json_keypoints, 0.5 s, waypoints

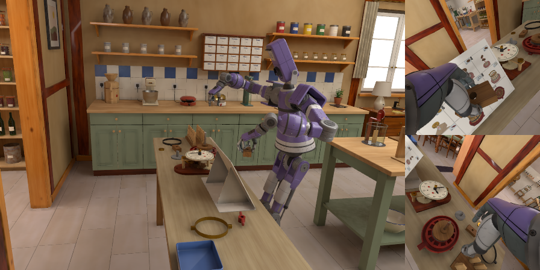R 372 -401 372, 0 0 -100, 97 26 0, 41, tips 15 9 124, 15 85 125, 7 44 74, -10 40 66. L 436 272 242, -9 -19 -98, -91 42 0, 39, tips 16 -19 125, 24 -73 126, 6 -73 125, -10 -43 56. Base. Camera 1234 1709 779, -33 -90 -27, -94 34 5
{"right": {"points": [371.2, -401.3, 491.8, 342.4, -409.2, 371.7, 400.8, -393.5, 371.9], "thumb": [14.6, 8.9, 124.3], "index": [15.0, 84.8, 125.1], "middle": [6.6, 44.0, 74.3], "ring": [-10.0, 40.3, 66.0]}, "left": {"points": [446.3, 295.2, 359.3, 408.9, 284.8, 242.0, 462.6, 259.9, 242.0], "thumb": [15.8, -18.6, 124.5], "index": [23.6, -72.6, 125.7], "middle": [6.3, -72.9, 125.2], "ring": [-10.1, -43.0, 55.9]}, "base": [0.0, 0.0, 0.000]}

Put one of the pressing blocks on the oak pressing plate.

{"right": {"points": [370.9, -401.5, 491.8, 342.4, -409.3, 371.6, 400.6, -393.6, 372.0], "thumb": [14.8, 8.7, 124.3], "index": [15.0, 85.0, 125.1], "middle": [6.6, 44.0, 74.4], "ring": [-10.1, 40.4, 66.1]}, "left": {"points": [446.3, 295.0, 359.7, 415.7, 281.5, 242.4, 455.8, 262.9, 242.4], "thumb": [16.4, -33.0, 121.7], "index": [22.8, -64.5, 124.3], "middle": [6.1, -65.7, 123.3], "ring": [-10.0, -42.2, 56.4]}, "base": [15.1, -85.2, 0.056]}
